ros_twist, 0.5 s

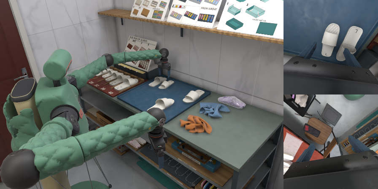R 492 -554 274, 0 0 -100, 0 100 0, 110. L 888 565 122, -1 0 -100, -57 82 0, 89. Base. Camera 296 -1325 1043, 17 86 -49, 97 -23 -8

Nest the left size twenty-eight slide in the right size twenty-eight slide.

right_twist: {linear: {x: -0.001, y: 0.002, z: 0.001}, angular: {x: 0.00, y: 0.00, z: 0.00}}
right_gripper: {position: 0.110}
left_twist: {linear: {x: 0.006, y: -0.005, z: -0.042}, angular: {x: -0.01, y: 0.01, z: -0.04}}
left_gripper: {position: 0.089}
cmd_vel: {linear: {x: 0.000, y: 0.000}, angular: {z: -0.002}}
